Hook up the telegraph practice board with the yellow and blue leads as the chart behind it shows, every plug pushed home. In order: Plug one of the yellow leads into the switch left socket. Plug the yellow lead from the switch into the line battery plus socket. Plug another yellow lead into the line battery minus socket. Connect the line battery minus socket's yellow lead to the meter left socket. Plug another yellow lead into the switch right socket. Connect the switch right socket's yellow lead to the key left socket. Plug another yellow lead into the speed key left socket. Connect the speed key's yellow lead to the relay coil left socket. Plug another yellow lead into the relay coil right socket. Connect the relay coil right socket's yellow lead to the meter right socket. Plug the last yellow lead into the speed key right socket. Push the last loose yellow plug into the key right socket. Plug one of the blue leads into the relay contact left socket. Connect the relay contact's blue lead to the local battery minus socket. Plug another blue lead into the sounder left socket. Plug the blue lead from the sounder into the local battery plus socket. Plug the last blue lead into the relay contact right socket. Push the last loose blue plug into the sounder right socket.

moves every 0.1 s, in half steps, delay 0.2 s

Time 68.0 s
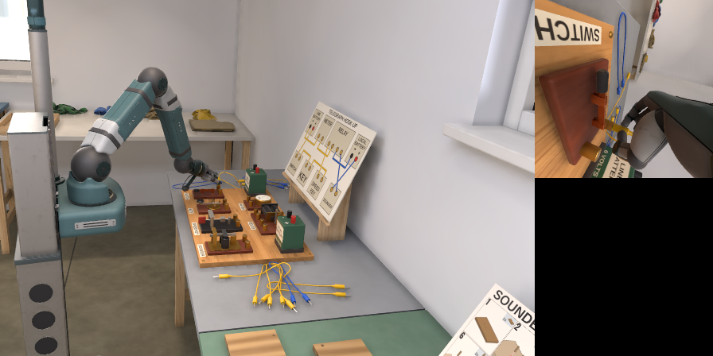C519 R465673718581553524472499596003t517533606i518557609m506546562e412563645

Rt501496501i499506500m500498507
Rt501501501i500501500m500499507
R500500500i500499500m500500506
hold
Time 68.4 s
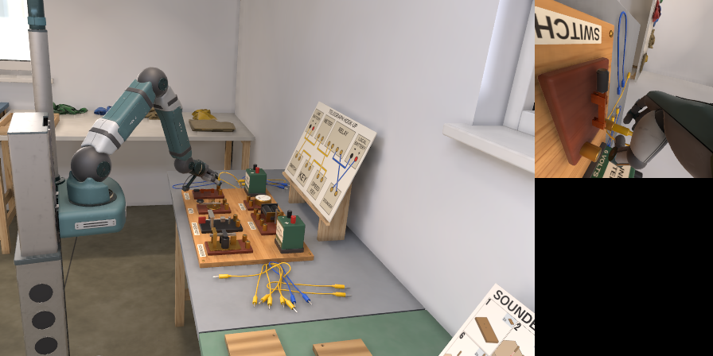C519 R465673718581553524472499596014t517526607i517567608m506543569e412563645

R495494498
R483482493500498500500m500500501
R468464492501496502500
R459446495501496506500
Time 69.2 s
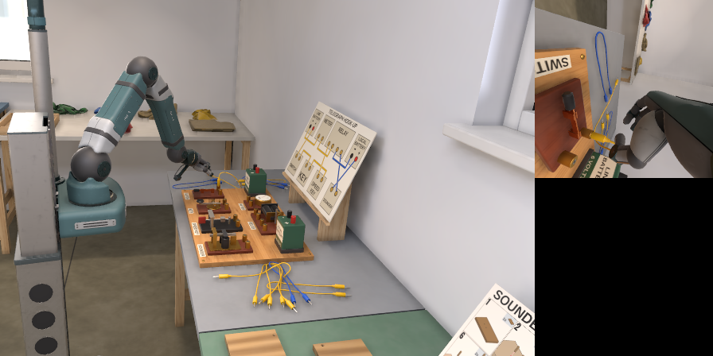C519 R455662718576559527471493596012t517528607i518566608m506543574e405554639

R480506529515520544500
R481508533515522544500
R485508535512522543500
R489510538512524543500
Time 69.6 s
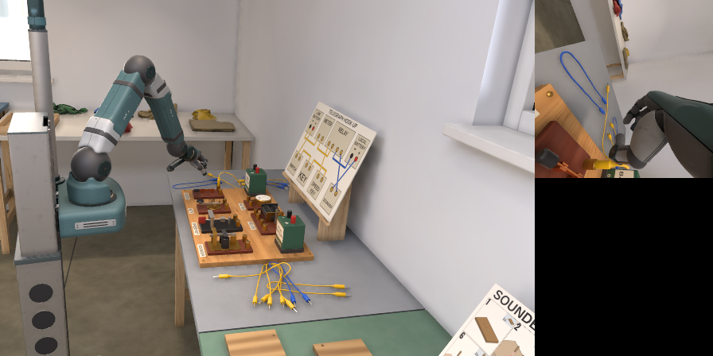C519 R450664723557578524491477597012t517528607i518566608m506543574e403554639

R492510539514524542500
R493512542513524541500
R494510544513526541500
R497512545511526542500
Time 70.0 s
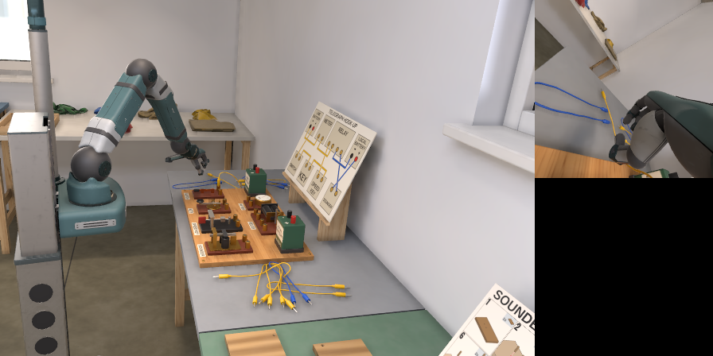C519 R447667732533591524517469593012t517528607i518566608m506543574e404557642

R498514547511526542500
R499514548512528539500
R502514549512528539500
R503516551510528540500
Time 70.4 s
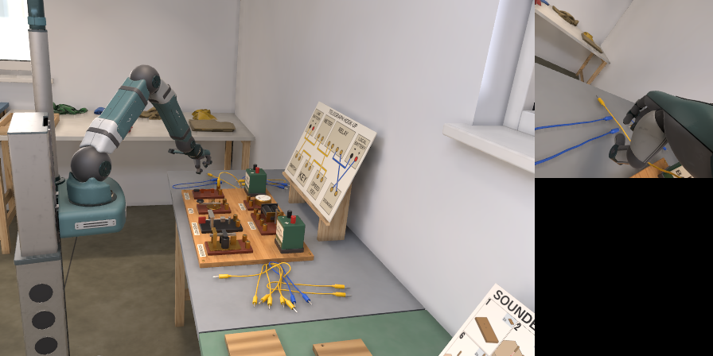C519 R445670742509596528545471584012t517528607i518566608m506543574e405562647

R504516553510530540500
R505516554509530538500
R506516553510528535500
R505514547509526529500
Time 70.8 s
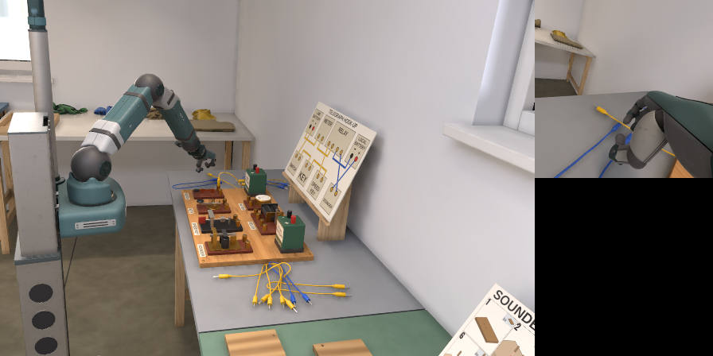C519 R445673754487593535570483569012t517528607i518566608m506543574e407570653

R503512539506520524500
R504508532504512516500
R504506525502506508500
R504504516
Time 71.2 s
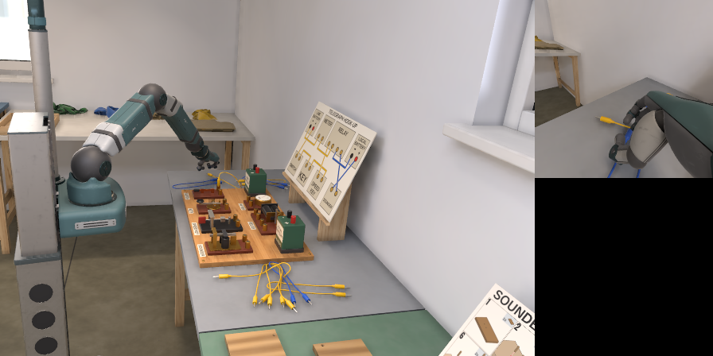C519 R445676765475587543583497556012t517528607i518566608m506543574e408578659

R502504508
R501500506
hold
hold
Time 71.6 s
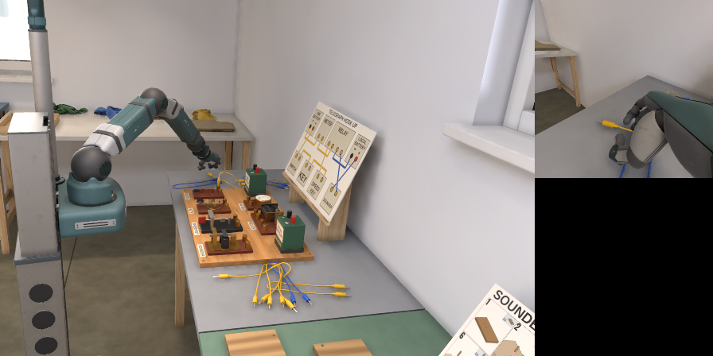C519 R445677768473586544584498554012t517528607i518566608m506543574e409582661

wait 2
R503508514
R506518531
R506526545500498500500
R505530547
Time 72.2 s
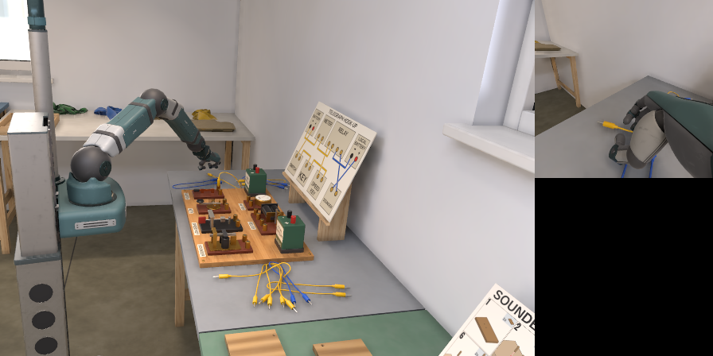C519 R446678769473586544584498555012t517528607i518566608m506543574e409584662

R507536542502498499500
R507540533
R503532519
R500522504
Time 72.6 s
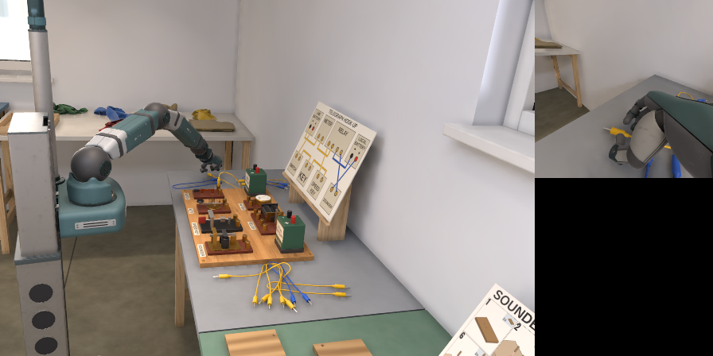C519 R447685779473586543583498556012t517528607i518566608m506543574e410598667

R500512500
R500508500
R500506500
hold
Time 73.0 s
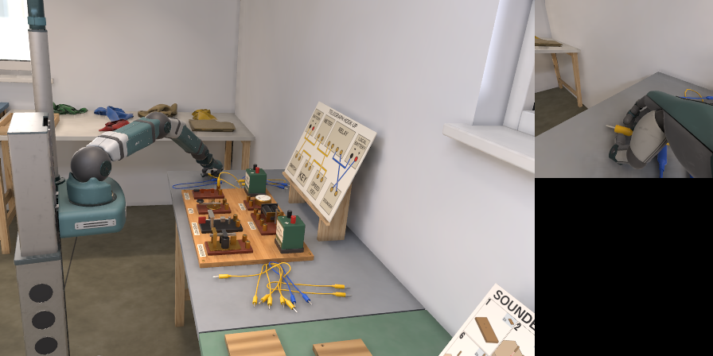C519 R447690782473586544583498556012t517528607i518566608m506543574e410605668

hold
Rt500502500i500498500
Rt500505500i500495500
hold
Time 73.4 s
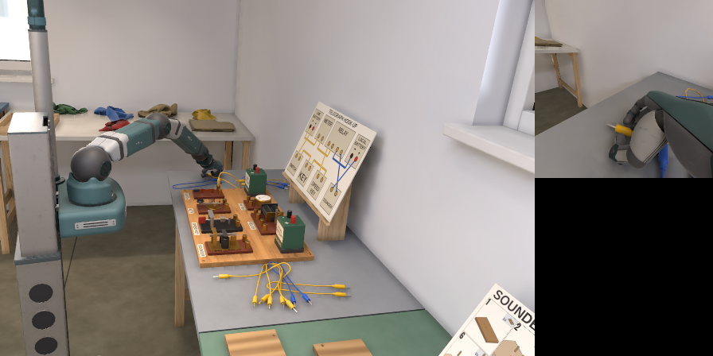C519 R447691782473586544583498556011t518528607i518566608m506543574e410606668

Ri501496500
Ri500498500
Rt500500499
Rt500502498i501495498m500500499
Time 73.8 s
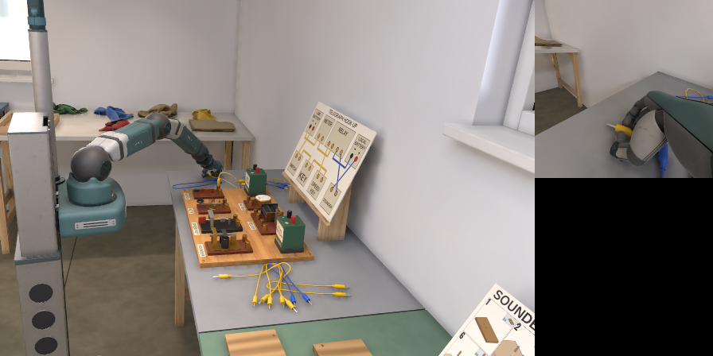C519 R447691782473586544583498556005t518532607i518561608m506543574e410606668

Rt501509495i502490494m500500497
Rt500499501i500501500m500500499
Rt499500502m500500502
Ri499504502
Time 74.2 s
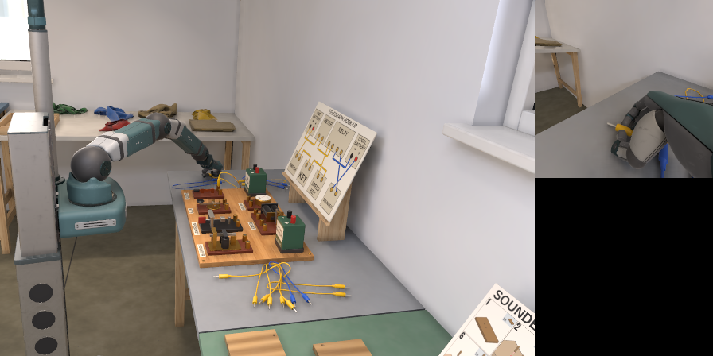C519 R447691782473586544583498556001t518534605i519557606m506543572e410606668

hold
Ri500500501
R503502501506506503500i500499500
R505502502516514509500
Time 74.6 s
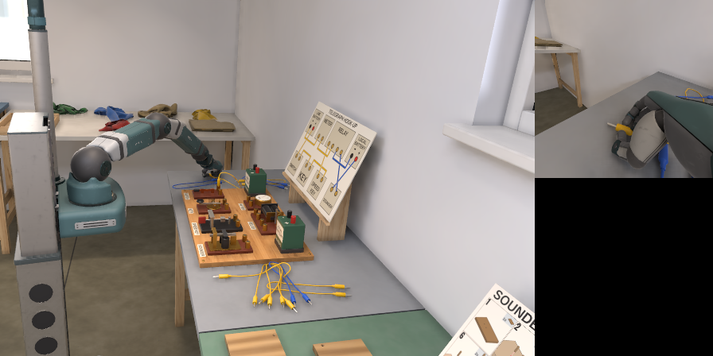C519 R447691782473586544583498556003t517534607i518561608m507543574e410606668

R506502503521518514500
R506502503524518514500m499501501
R506502503527518512500t500500499
R505504504527516512500
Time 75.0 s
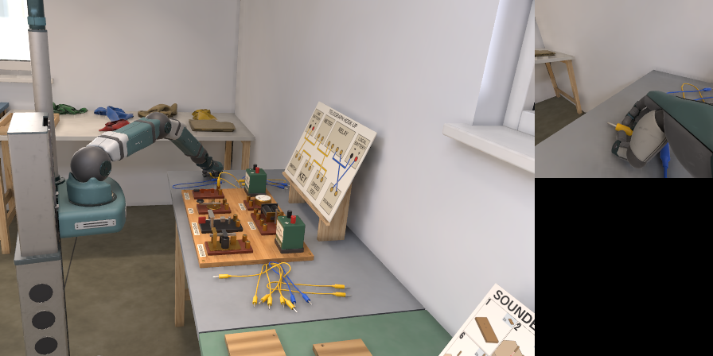C519 R448690782472579554587498549003t517534607i518560608m507543574e410605668

R504504503519510510500
R501504502509504504500
Rm500500501
Rt500501499
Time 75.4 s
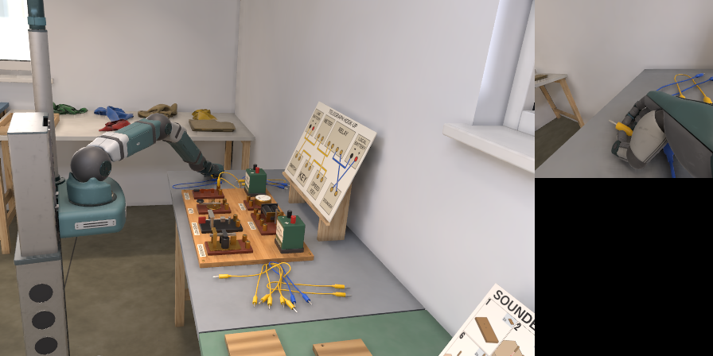C519 R449690784472566570592498539004t517533606i518560608m506544574e411606668

hold
Rt501500500i501494499
hold
Rt500503499i500497498
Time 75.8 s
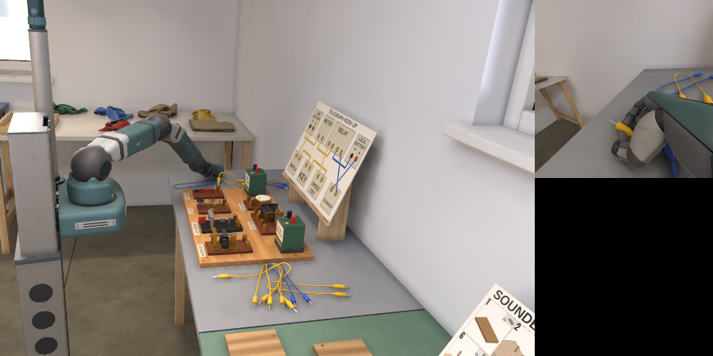C519 R449690784472565571592498538004t517534606i518560608m506544574e411606668

Rt501514493i502490493m500500497
Rt502522486i504483487
Rt503524484i505480485m500500497
Rt502523486i504481486m500500497
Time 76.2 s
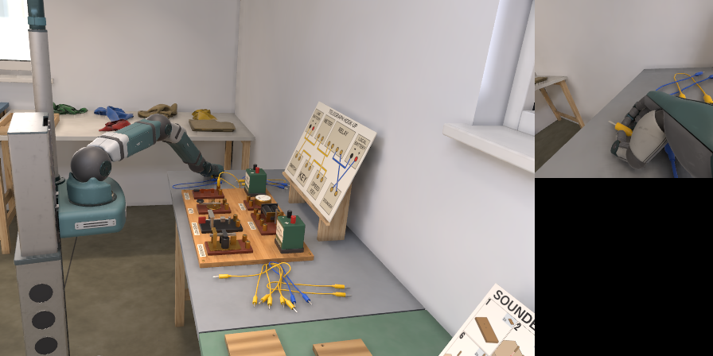C519 R449690784472565571592498538002t518534606i519557607m506544574e411607668

Rt501518491i503484490m500500497
Rt501516493i503485491m500500497
Rt502515492m500500497
Ri503484490m500500497
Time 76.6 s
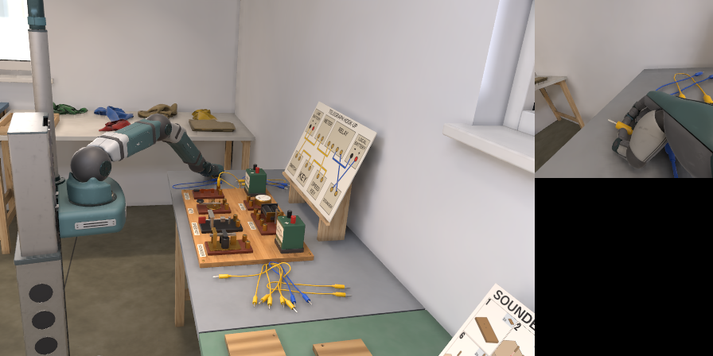C519 R449690784472565571592498538000t518537605i519557607m506545569e411607668

Ri503485490m500500497
R500496500t502511495i503489493m500500497
R500492500t501509496i502490494m500500497
R500484500
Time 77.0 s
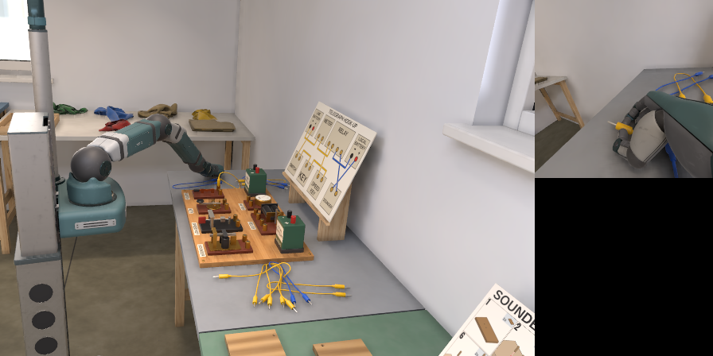C519 R449690784472565571592498538000t517537605i518557608m506545565e411607668

R500476500t503510495
R500468500
R500462500
R500464500
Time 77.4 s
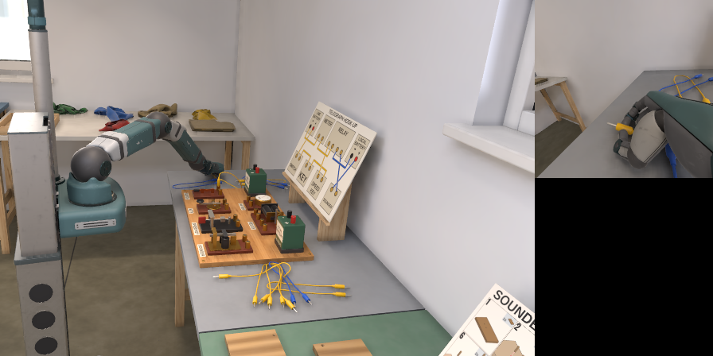C519 R449687784472565571592498538000t516536605i518557608m506545563e411604668

R500470500
R500482500
hold
hold
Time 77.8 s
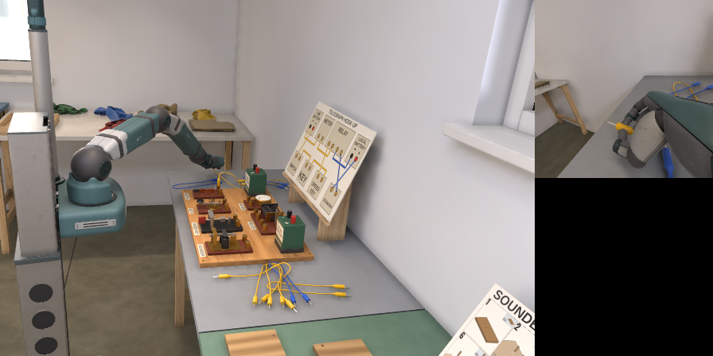C519 R449680784472565571592498538000t517536605i518557608m506545562e410599667

R507484492500502500500
R514462483
R521440472497500495500
R529428466495498487500
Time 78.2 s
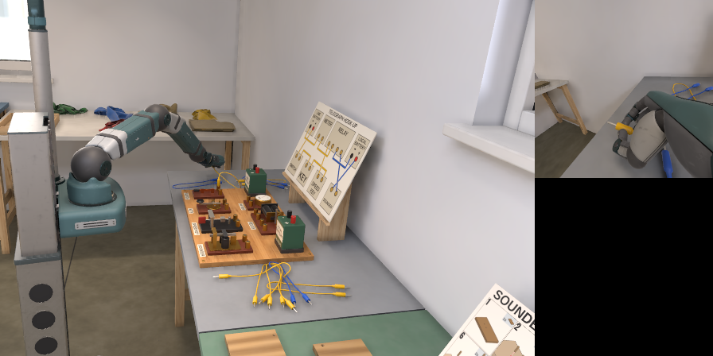C519 R450678783472565571593498538000t517536605i518557608m506545562e410597666

R535418460492492477500
R536416458487488468500
R537422455484484463500
R536430458482482459500
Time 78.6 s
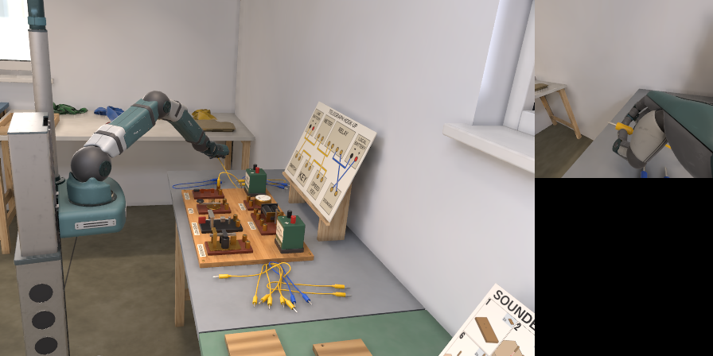C519 R456663776478570568591490540000t517536605i518557608m506545562e411583660

R535438460480482459500
R533446459480482459500
R531454460480482459500
R532458462480482459500
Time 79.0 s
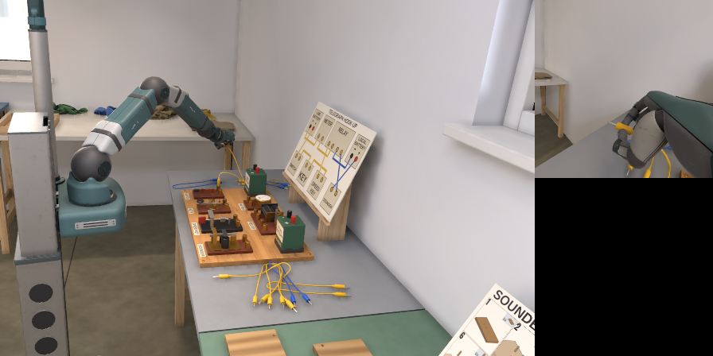C519 R465648766493582556579470554000t517536605i518557608m506545562e412570652

R532464462480482459500
R532468462477482458500
R530474463477482458500
R530478463477482458500
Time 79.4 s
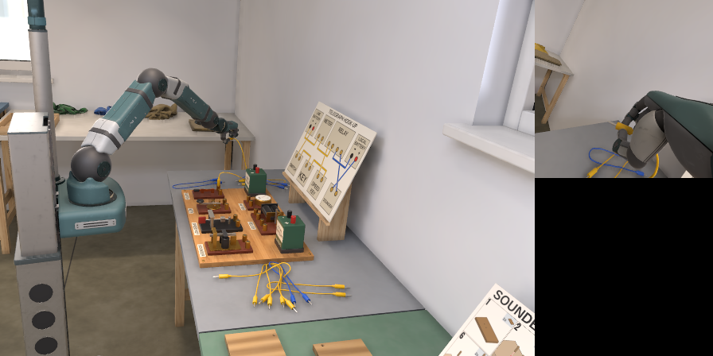C519 R472638757514589544559457569000t517536605i518557608m506545562e411563645

R531482460477482458500
R531486460476484461500
R527492467478486464500
R524494473481488469500
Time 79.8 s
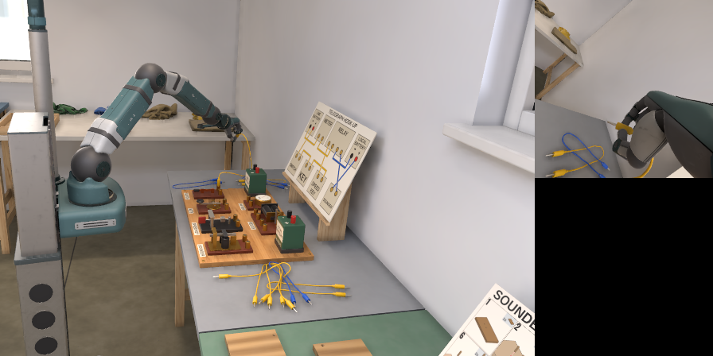C519 R480633749537587532533455583000t518536605i518557608m506545562e411559641

R518498479486492478500
R512500484491494484500
R508500489495496491500
R505500493497498495500
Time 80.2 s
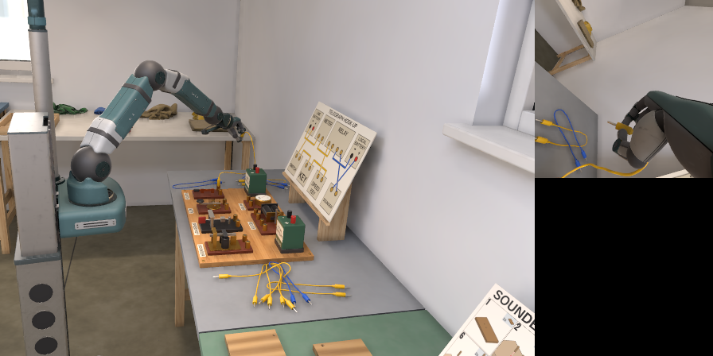C519 R486632742554581525516462591000t518536605i518557608m506545562e412557638

hold
hold
hold
R505500493496498493500
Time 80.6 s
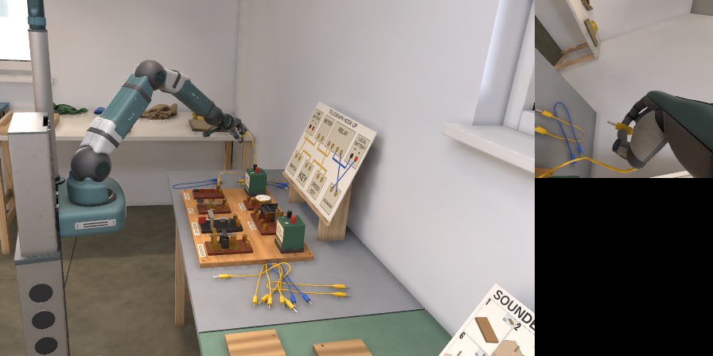C519 R487632741558578524512463592000t518536605i518557608m506545562e412557637

R511502487491496487500
R518504479487492480500
R523506471484492475500
R528510464481490469500
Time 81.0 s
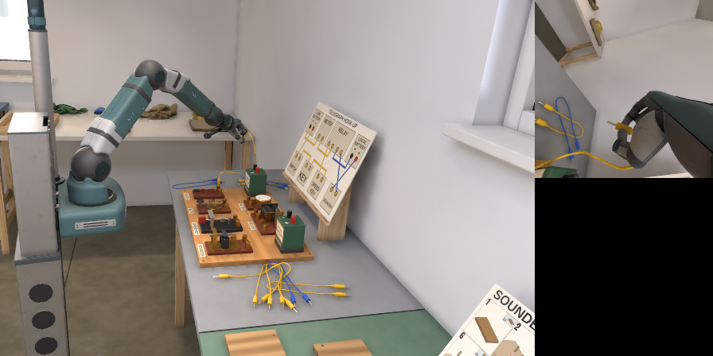C519 R489632739562575522507467594000t518536605i518557608m506545562e412556637

R531516460477490467500
R536524458476490465500
R540532456477492467500
R538536457482496476500
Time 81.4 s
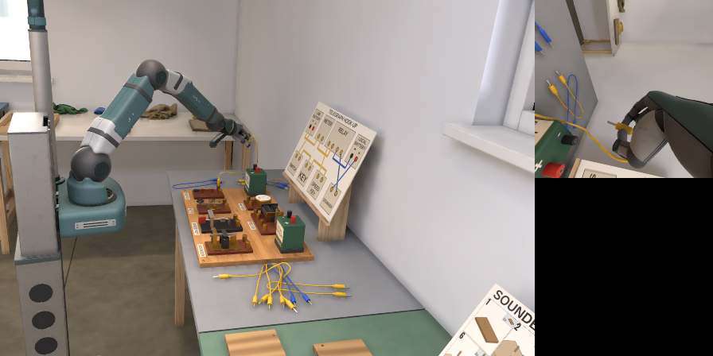C519 R495634731577562517493482598000t518536605i518557608m506545562e413556635

R534536459488500486500
R526530468494504494500
R520522478499504498500
R513514486
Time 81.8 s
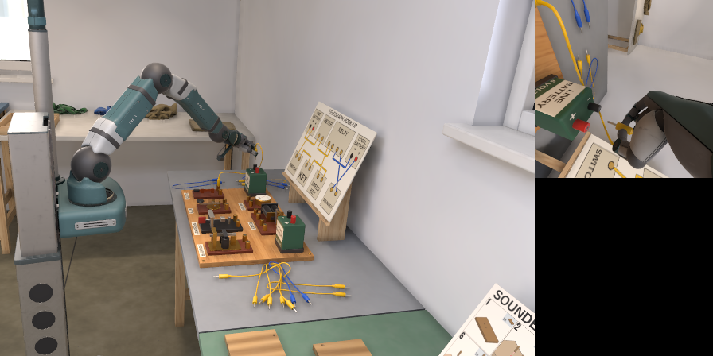C519 R503642722585550512489495599000t518536605i518557608m506545562e417558635

R507508492500502500500
R504504495
hold
hold
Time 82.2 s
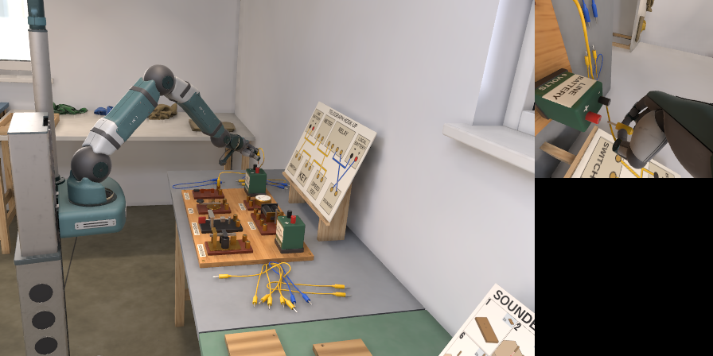C519 R506644719586550511491495599000t518536605i518557608m506545562e419560635

hold
R500504500498498496500
R497510499497498495500
R497512499498498496500
R500510500
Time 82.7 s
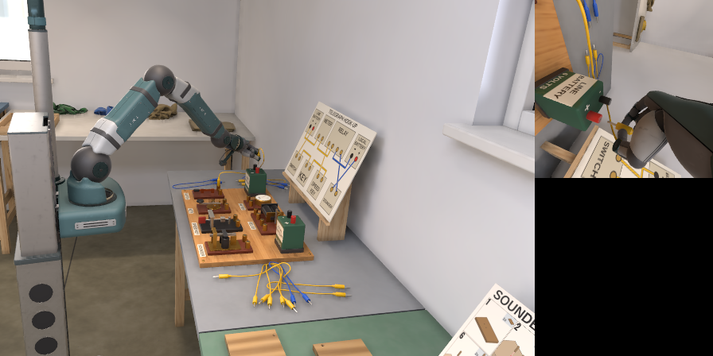C519 R506645719586549511490496599000t518536605i518557608m506545562e420560635

R500508500
R500506500
R500506500
R500506500
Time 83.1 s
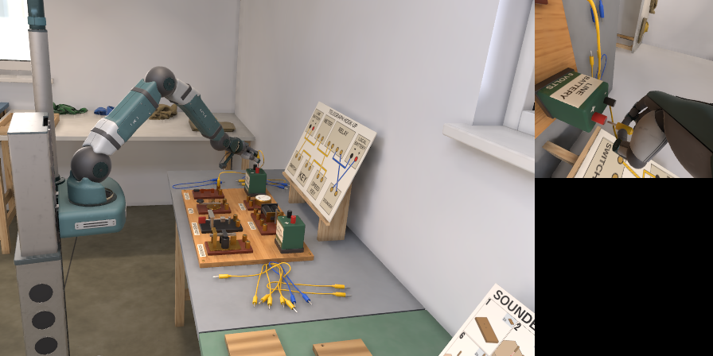C519 R506647719587548511489497599000t518536605i518557608m506545562e420561636

R500506500
Rt503511495i502489493
Rt503514493i503486491
Rt504516492i504484490
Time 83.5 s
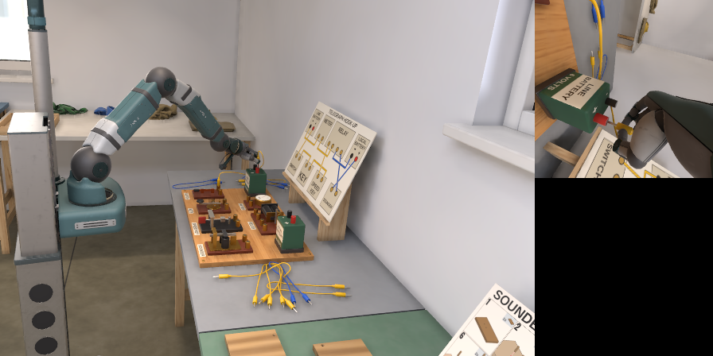C519 R506648719587548511489496599000t517536605i518557608m506545562e421561636

Rt504518490i504483488
Rt504520488i504481486
Rt505522486i505479484
R502502499
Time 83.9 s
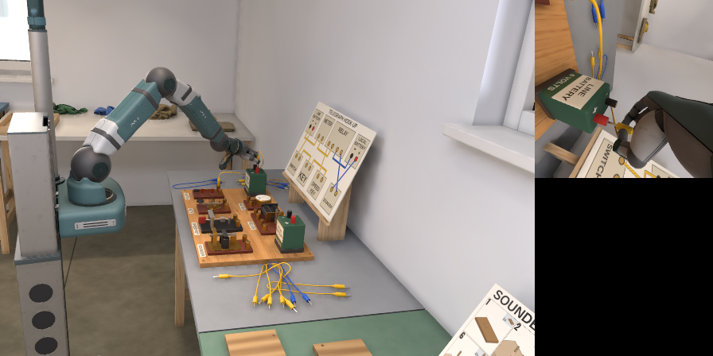C519 R506648719587548511489496599000t517536605i518557607m506545562e421561636

R502498499t505522487
R500494500
R500492500t504520488i505480486
R501496502t503516491i504483489m500501499
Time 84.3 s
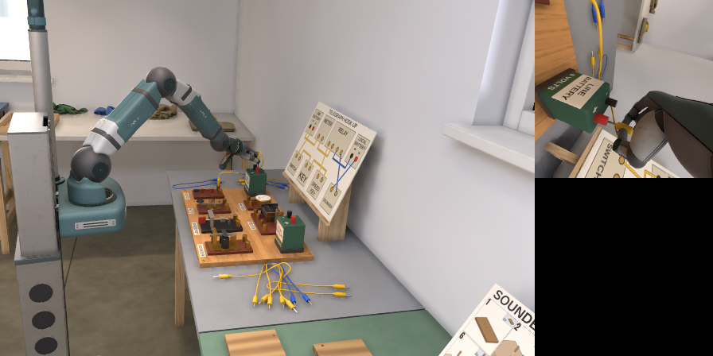C519 R506648719587548511489497599000t518537605i519557607m506545562e421561636

R504500503t502512494i503486492m500501498
R503504501t501509496i502490494
R500506500m501500500
R500506500
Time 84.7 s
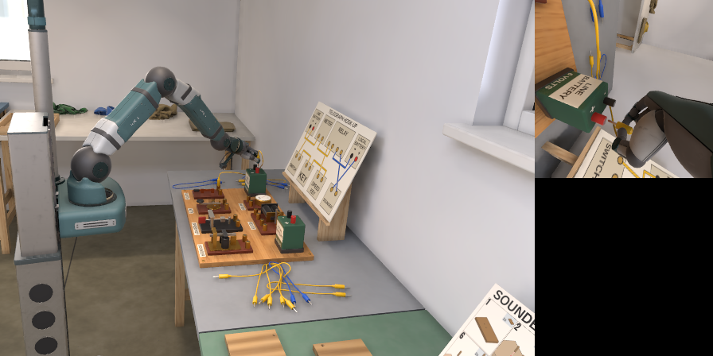C519 R506647720587548511489497599000t519537605i518557608m506546561e420561636

R500506500
R500506500t502510495i503488492m500499501
R500506500t502513494i503486491
Rt503515492i504484489
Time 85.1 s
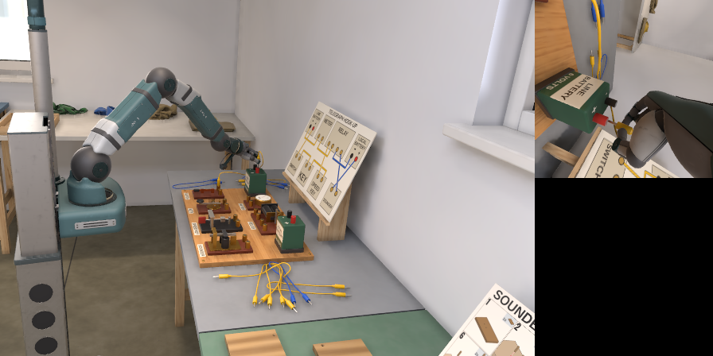C519 R506648720587548511489497599000t518537605i518558608m507546561e421562637

R502506499t503517491i504482488
Rt503519489i505480486
Rt503521487i505479484
hold
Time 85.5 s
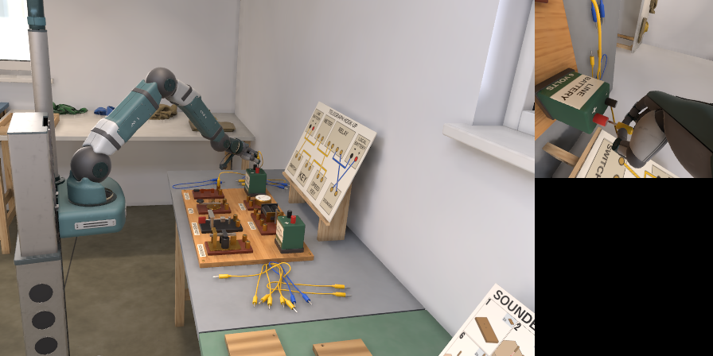C519 R506648720587548511489496599000t518537605i518557607m507545562e421562637

R500502500
R500498500
R500496500
R499492498t503520489i505480486
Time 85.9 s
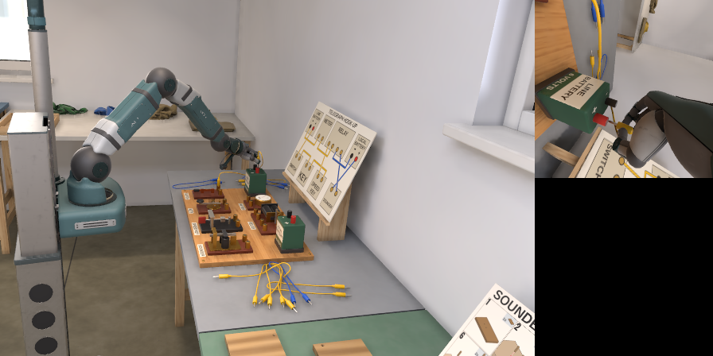C519 R506648720587548511489496599000t518537604i518558607m507545562e421562637

R497494495t503516492i504483489m500501499
R496500493t502512494i503486491
R497504495t501508497i502489494
R499506498
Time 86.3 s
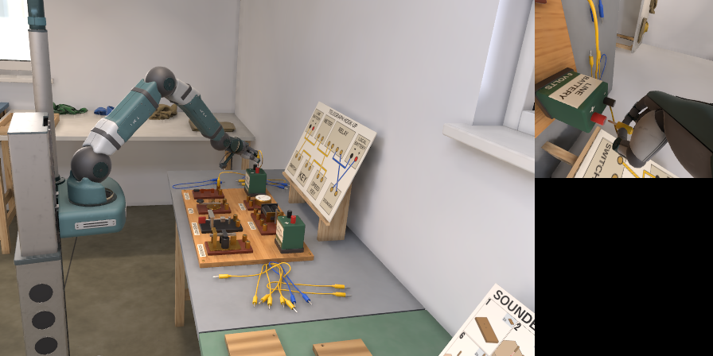C519 R506647719587548511489497599000t519537605i518558607m507545562e420561636

R499506498m500500501
R500506500
R500506500
hold
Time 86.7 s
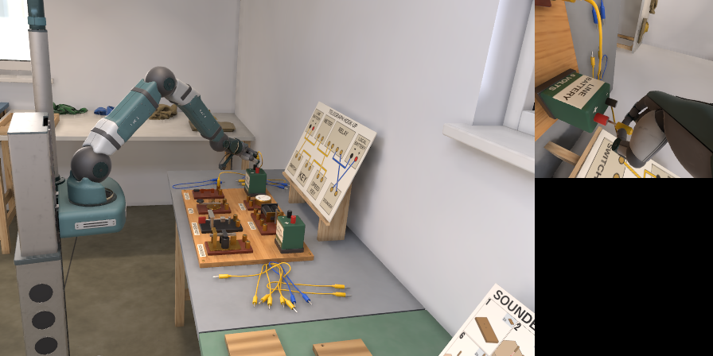C519 R505648719587548511489497599000t518536606i518558608m507546561e420561636

Rt502512494i503487492
hold
Rt502510496i502489494
Ri502489493
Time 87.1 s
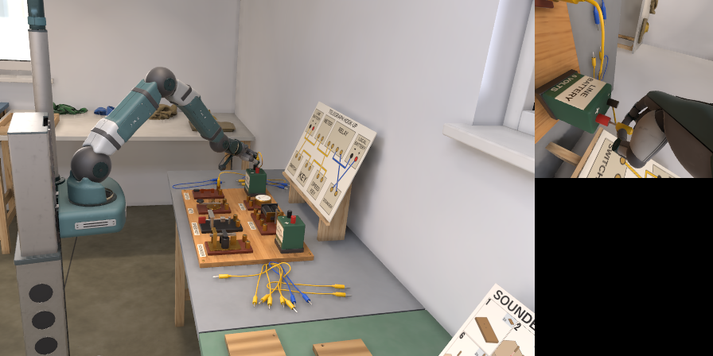C519 R505649719587548511489497599000t518536606i518557608m507546562e421561636

hold
R503504501
hold
R501506502
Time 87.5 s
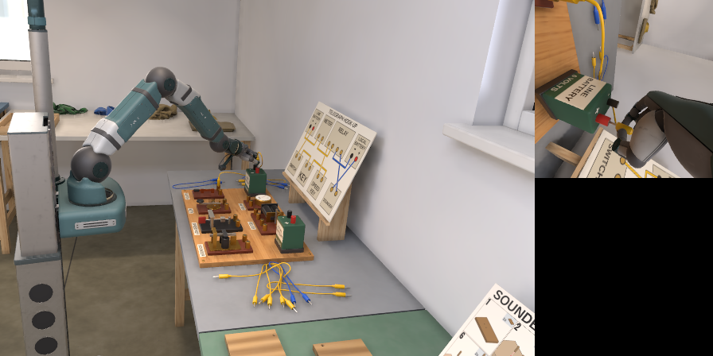C519 R505649719587548511489497599000t518536606i518557608m507546562e421561636

R501508502t502512494i503487492
R501510502t503515492i504485490m500499501
R502514499t503517491i504483489
R502514499t504519490i504481487
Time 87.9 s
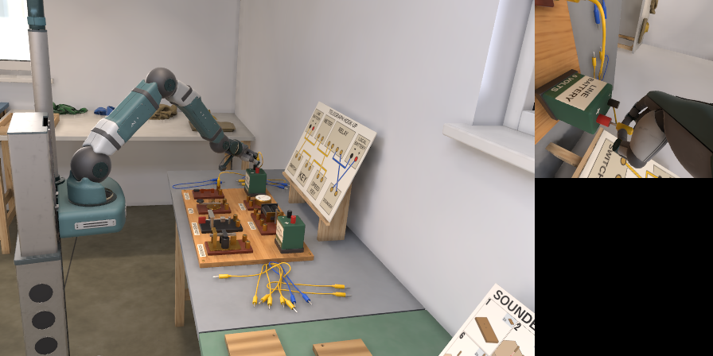C519 R505649719587548511489497599000t517536605i518557608m507546562e421562637

R502514499t505521488i505480485
Rt505522486i505479484
hold
R500506500
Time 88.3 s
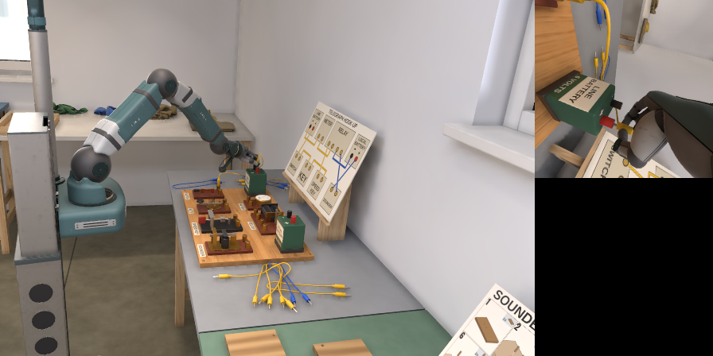C519 R505651719587548511489497599000t517537605i519557607m507545563e421563637

hold
Rt504517490i504483489
R502504499t501506497i501494497
R502500499t500499500i500501500
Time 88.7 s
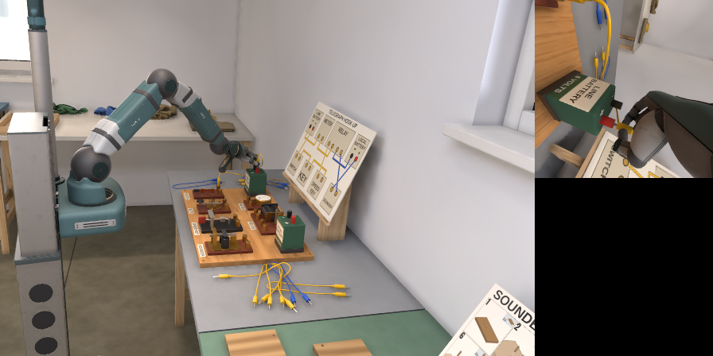C519 R505651719587548511489497599000t517537605i519557607m507545563e421563637

Rt500496502i500503500
R502498499t500496501i500503500
R500490500498500501500t500497500
R498482501497500504500t500500499
